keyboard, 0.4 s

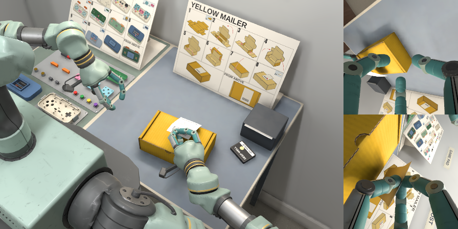R 22 885 643, -25 27 93, 5 -96 29, 0, tips 0 -8 146, 6 4 144, -6 4 144. L -188 852 747, 43 87 -25, -75 50 43, 39, tips 0 28 146, 24 -14 147, -24 -14 147. Base. Camera 1015, 0 78 63, 100 0 0

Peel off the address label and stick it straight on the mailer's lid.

R> a2 f15 s6 thumb 0 -2 1 index 2 1 2 middle -2 2 2 L> d102 f8 s12 e14 j1
